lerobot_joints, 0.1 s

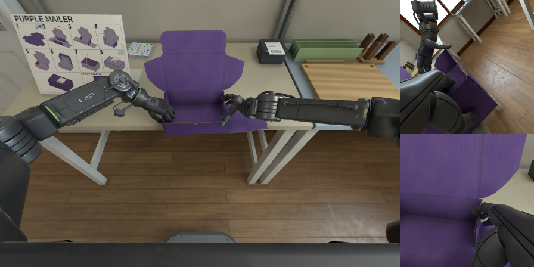R joints 82 46 -108 105 34 -29 115, 555 -77 883, 2 65 -76, 99 -11 -7, 81, tips 15 -28 92, 21 104 94, 2 109 92, -10 102 95, -24 99 77. L joints 65 42 -79 77 -63 62 105, 528 136 855, -1 -13 -99, 8 99 -13, 5, tips 14 -34 101, 17 -51 104, 4 -51 103, -10 -61 102, -23 -53 92. Torso joints 714. Base. Head 0 55. Camera 125 1 1372, 56 0 -83, 0 -100 0
{"right_j1.pos": 81.9, "right_j2.pos": 46.1, "right_j3.pos": -108.4, "right_j4.pos": 104.5, "right_j5.pos": 34.2, "right_j6.pos": -28.6, "right_j7.pos": 114.9, "right_grip.pos": 100, "right_thumb_x.pos": 14.9, "right_thumb_y.pos": -27.5, "right_thumb_z.pos": 92.4, "right_index_x.pos": 20.7, "right_index_y.pos": 104.1, "right_index_z.pos": 93.7, "right_middle_x.pos": 2.3, "right_middle_y.pos": 109.0, "right_middle_z.pos": 91.6, "right_ring_x.pos": -10.2, "right_ring_y.pos": 102.4, "right_ring_z.pos": 94.5, "right_little_x.pos": -24.1, "right_little_y.pos": 99.0, "right_little_z.pos": 76.9, "left_j1.pos": 65.2, "left_j2.pos": 41.7, "left_j3.pos": -78.9, "left_j4.pos": 76.8, "left_j5.pos": -63.2, "left_j6.pos": 62.1, "left_j7.pos": 105.1, "left_grip.pos": 6, "left_thumb_x.pos": 13.5, "left_thumb_y.pos": -33.7, "left_thumb_z.pos": 101.4, "left_index_x.pos": 17.1, "left_index_y.pos": -51.3, "left_index_z.pos": 104.0, "left_middle_x.pos": 3.6, "left_middle_y.pos": -51.5, "left_middle_z.pos": 103.3, "left_ring_x.pos": -10.0, "left_ring_y.pos": -60.6, "left_ring_z.pos": 101.8, "left_little_x.pos": -22.9, "left_little_y.pos": -53.2, "left_little_z.pos": 91.7, "t1.pos": 713.7, "forward.pos": 0.0, "left.pos": 0.0, "turn_left.pos": 0.0, "pan.pos": 0.2, "tilt.pos": 55.5}

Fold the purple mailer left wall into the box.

{"right_j1.pos": 81.3, "right_j2.pos": 45.9, "right_j3.pos": -108.3, "right_j4.pos": 104.3, "right_j5.pos": 33.6, "right_j6.pos": -28.5, "right_j7.pos": 115.2, "right_grip.pos": 100, "right_thumb_x.pos": 13.2, "right_thumb_y.pos": -24.9, "right_thumb_z.pos": 93.9, "right_index_x.pos": 17.8, "right_index_y.pos": 102.9, "right_index_z.pos": 94.3, "right_middle_x.pos": 4.1, "right_middle_y.pos": 106.0, "right_middle_z.pos": 93.5, "right_ring_x.pos": -10.2, "right_ring_y.pos": 102.4, "right_ring_z.pos": 94.6, "right_little_x.pos": -24.1, "right_little_y.pos": 99.2, "right_little_z.pos": 77.4, "left_j1.pos": 64.0, "left_j2.pos": 41.6, "left_j3.pos": -77.6, "left_j4.pos": 75.8, "left_j5.pos": -61.0, "left_j6.pos": 62.4, "left_j7.pos": 102.9, "left_grip.pos": 0, "left_thumb_x.pos": 15.5, "left_thumb_y.pos": -51.7, "left_thumb_z.pos": 93.4, "left_index_x.pos": 17.1, "left_index_y.pos": -41.3, "left_index_z.pos": 101.0, "left_middle_x.pos": 3.6, "left_middle_y.pos": -48.5, "left_middle_z.pos": 102.3, "left_ring_x.pos": -10.0, "left_ring_y.pos": -57.6, "left_ring_z.pos": 101.8, "left_little_x.pos": -22.9, "left_little_y.pos": -51.6, "left_little_z.pos": 91.7, "t1.pos": 713.5, "forward.pos": 0.0, "left.pos": 0.0, "turn_left.pos": 0.0, "pan.pos": 0.2, "tilt.pos": 55.5}
